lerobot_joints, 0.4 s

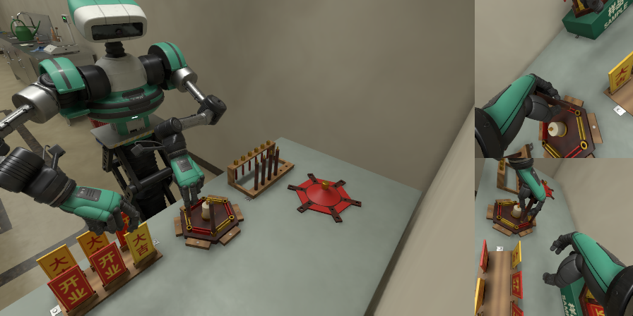R joints 69 61 -55 80 102 -74 -43, 541 -322 240, 0 1 -100, 56 83 1, 52, tips 15 13 124, 24 80 125, 6 81 125, -10 40 66, -22 39 59. L joints 63 4 -66 84 27 -84 55, 519 -110 163, -1 0 -100, -98 20 1, 7, tips 15 -36 124, 24 -58 125, 6 -56 125, -10 -43 56, -22 -42 51. Torso joints 348. Base. Camera 1018 -415 689, -57 61 -55, 73 68 -1
{"right_j1.pos": 68.7, "right_j2.pos": 61.5, "right_j3.pos": -54.9, "right_j4.pos": 79.8, "right_j5.pos": 101.9, "right_j6.pos": -74.3, "right_j7.pos": -42.9, "right_grip.pos": 54, "right_thumb_x.pos": 14.7, "right_thumb_y.pos": 13.2, "right_thumb_z.pos": 124.3, "right_index_x.pos": 24.2, "right_index_y.pos": 80.2, "right_index_z.pos": 125.1, "right_middle_x.pos": 6.3, "right_middle_y.pos": 80.5, "right_middle_z.pos": 125.0, "right_ring_x.pos": -9.9, "right_ring_y.pos": 40.3, "right_ring_z.pos": 65.8, "right_little_x.pos": -21.7, "right_little_y.pos": 39.1, "right_little_z.pos": 59.1, "left_j1.pos": 62.7, "left_j2.pos": 4.3, "left_j3.pos": -66.3, "left_j4.pos": 83.9, "left_j5.pos": 27.1, "left_j6.pos": -84.2, "left_j7.pos": 54.5, "left_grip.pos": 7, "left_thumb_x.pos": 15.3, "left_thumb_y.pos": -35.6, "left_thumb_z.pos": 124.0, "left_index_x.pos": 23.8, "left_index_y.pos": -58.2, "left_index_z.pos": 125.1, "left_middle_x.pos": 5.5, "left_middle_y.pos": -56.3, "left_middle_z.pos": 125.2, "left_ring_x.pos": -10.4, "left_ring_y.pos": -43.0, "left_ring_z.pos": 55.8, "left_little_x.pos": -21.8, "left_little_y.pos": -41.5, "left_little_z.pos": 51.0, "t1.pos": 348.1, "forward.pos": 0.0, "left.pos": 0.0, "turn_left.pos": 0.0}

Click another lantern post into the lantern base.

{"right_j1.pos": 68.7, "right_j2.pos": 61.5, "right_j3.pos": -54.9, "right_j4.pos": 79.8, "right_j5.pos": 101.9, "right_j6.pos": -74.2, "right_j7.pos": -42.9, "right_grip.pos": 54, "right_thumb_x.pos": 15.1, "right_thumb_y.pos": 12.7, "right_thumb_z.pos": 124.2, "right_index_x.pos": 24.2, "right_index_y.pos": 80.2, "right_index_z.pos": 125.1, "right_middle_x.pos": 6.3, "right_middle_y.pos": 80.6, "right_middle_z.pos": 124.9, "right_ring_x.pos": -9.9, "right_ring_y.pos": 40.5, "right_ring_z.pos": 65.3, "right_little_x.pos": -21.4, "right_little_y.pos": 39.1, "right_little_z.pos": 58.6, "left_j1.pos": 60.9, "left_j2.pos": -0.1, "left_j3.pos": -68.7, "left_j4.pos": 77.9, "left_j5.pos": 23.9, "left_j6.pos": -79.9, "left_j7.pos": 55.8, "left_grip.pos": 0, "left_thumb_x.pos": 15.5, "left_thumb_y.pos": -53.5, "left_thumb_z.pos": 117.2, "left_index_x.pos": 22.0, "left_index_y.pos": -49.2, "left_index_z.pos": 122.0, "left_middle_x.pos": 6.0, "left_middle_y.pos": -46.5, "left_middle_z.pos": 120.4, "left_ring_x.pos": -10.6, "left_ring_y.pos": -43.3, "left_ring_z.pos": 55.5, "left_little_x.pos": -21.1, "left_little_y.pos": -40.8, "left_little_z.pos": 51.3, "t1.pos": 348.1, "forward.pos": 0.1, "left.pos": 0.2, "turn_left.pos": 0.0}
